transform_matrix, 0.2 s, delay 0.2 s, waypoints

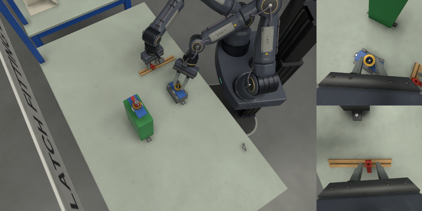R 551 -29 41, 0 0 -100, 87 49 0, 40. L 437 133 86, 36 45 -82, 77 -64 -1, 35. Base. Camera 611 711 1158, -5 -41 -91, -99 11 1
right matrix: -0.489 0.873 0.002 0.551 0.872 0.489 0.004 -0.029 0.003 0.004 -1.000 0.041; gripper: 0.040
left matrix: 0.524 0.772 0.360 0.437 0.630 -0.635 0.447 0.133 0.574 -0.008 -0.819 0.086; gripper: 0.035
base: 0.000 0.000 0.000

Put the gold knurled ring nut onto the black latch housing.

right matrix: -0.486 0.874 -0.001 0.551 0.874 0.485 0.008 -0.029 0.007 0.003 -1.000 0.041
left matrix: 0.524 0.772 0.360 0.438 0.630 -0.635 0.447 0.133 0.574 -0.007 -0.819 0.076; gripper: 0.025
